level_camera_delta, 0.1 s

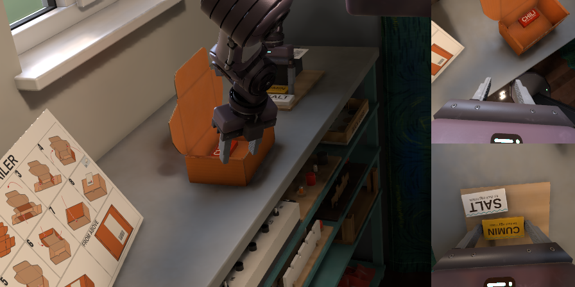R 57 751 1848, -8 98 -15, -89 0 45, 96. L -40 622 1233, -21 91 36, 90 4 44, 53. Base. Camera 774, -6 44 90, 99 14 0

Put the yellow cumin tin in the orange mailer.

R500500500500500500460 L500500500
